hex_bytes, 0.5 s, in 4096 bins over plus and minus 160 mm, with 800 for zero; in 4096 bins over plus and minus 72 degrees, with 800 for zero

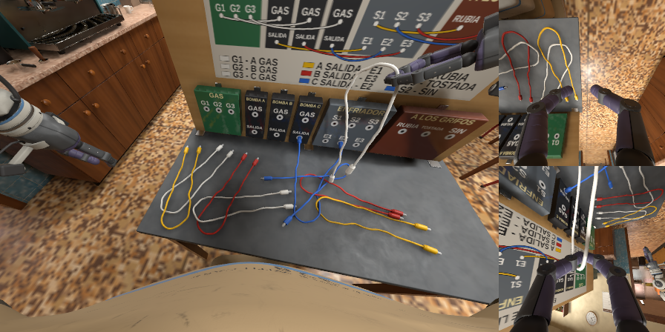R 288 165 337, -60 64 48, -62 0 -78, 0, tips 0 -3 145, 0 7 146. L -363 324 247, 4 98 20, -99 0 17, 27, tips 0 22 146, 0 -22 147. Base. Head 0 54. Camera 568, 0 81 58, 100 0 0

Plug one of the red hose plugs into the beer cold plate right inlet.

800800800800800800FFF800800800800800800800800800800800800C92800800800800800800800800800800800
